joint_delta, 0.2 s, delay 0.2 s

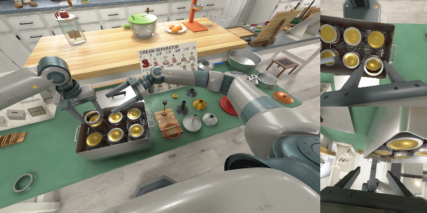R joints 64 35 -78 100 -46 39 -71, 543 77 211, -17 95 -26, -98 -18 0, 100. L joints 78 41 -79 119 -96 98 86, 524 181 168, 0 0 -100, -17 99 0, 73. Torso joints 695. Base. Camera 127 -24 653, 58 -19 -79, -32 -95 0

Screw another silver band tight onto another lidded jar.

L481503478498470475495490 B500500500
